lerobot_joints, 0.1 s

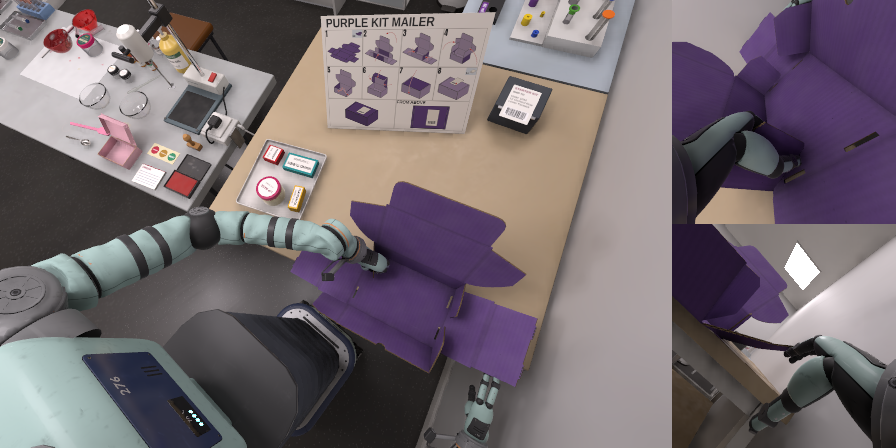R joints -11 48 -16 78 13 46 8, 399 -429 818, 80 19 -57, 55 14 82, 81, tips 13 -11 103, 17 89 104, 3 89 106. L joints 51 12 -59 72 66 -57 9, 459 -87 815, 0 0 -100, -43 91 0, 0, tips 16 -30 104, 19 -41 105, 3 -40 105. Torso joints 305. Base. Camera 346 -177 1623, 17 29 -94, 62 -77 -13
{"right_j1.pos": -11.5, "right_j2.pos": 47.7, "right_j3.pos": -16.1, "right_j4.pos": 77.7, "right_j5.pos": 12.6, "right_j6.pos": 46.4, "right_j7.pos": 7.6, "right_grip.pos": 100, "right_thumb_x.pos": 12.7, "right_thumb_y.pos": -10.6, "right_thumb_z.pos": 103.2, "right_index_x.pos": 17.5, "right_index_y.pos": 88.8, "right_index_z.pos": 104.3, "right_middle_x.pos": 3.3, "right_middle_y.pos": 88.8, "right_middle_z.pos": 105.5, "left_j1.pos": 50.9, "left_j2.pos": 12.4, "left_j3.pos": -59.4, "left_j4.pos": 71.6, "left_j5.pos": 65.5, "left_j6.pos": -57.5, "left_j7.pos": 9.5, "left_grip.pos": 0, "left_thumb_x.pos": 15.9, "left_thumb_y.pos": -30.0, "left_thumb_z.pos": 104.4, "left_index_x.pos": 18.6, "left_index_y.pos": -41.2, "left_index_z.pos": 105.3, "left_middle_x.pos": 3.3, "left_middle_y.pos": -40.1, "left_middle_z.pos": 104.6, "t1.pos": 305.0, "forward.pos": 0.0, "left.pos": 0.0, "turn_left.pos": 0.0}

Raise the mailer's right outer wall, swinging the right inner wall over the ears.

{"right_j1.pos": -15.6, "right_j2.pos": 50.5, "right_j3.pos": -14.1, "right_j4.pos": 87.9, "right_j5.pos": 15.3, "right_j6.pos": 40.3, "right_j7.pos": 8.8, "right_grip.pos": 100, "right_thumb_x.pos": 12.7, "right_thumb_y.pos": -10.4, "right_thumb_z.pos": 103.2, "right_index_x.pos": 17.4, "right_index_y.pos": 89.0, "right_index_z.pos": 104.4, "right_middle_x.pos": 3.4, "right_middle_y.pos": 90.0, "right_middle_z.pos": 105.3, "left_j1.pos": 50.0, "left_j2.pos": 11.7, "left_j3.pos": -59.8, "left_j4.pos": 69.2, "left_j5.pos": 64.5, "left_j6.pos": -54.9, "left_j7.pos": 7.1, "left_grip.pos": 0, "left_thumb_x.pos": 13.6, "left_thumb_y.pos": -39.9, "left_thumb_z.pos": 101.7, "left_index_x.pos": 16.9, "left_index_y.pos": -34.2, "left_index_z.pos": 102.4, "left_middle_x.pos": 3.4, "left_middle_y.pos": -38.8, "left_middle_z.pos": 103.9, "t1.pos": 304.2, "forward.pos": 0.0, "left.pos": 0.0, "turn_left.pos": 0.0}
